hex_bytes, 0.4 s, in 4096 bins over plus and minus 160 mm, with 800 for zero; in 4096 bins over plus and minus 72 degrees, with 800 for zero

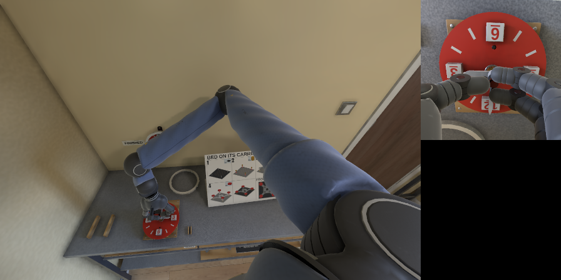R -246 770 349, 0 100 0, -100 0 -5, 0, tips 0 -13 159, 15 9 160, -15 9 159. Base. Camera 837, 0 63 77, 100 0 0

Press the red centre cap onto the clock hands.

80D7FD812800800800FFF800800800800800800800800800800800800
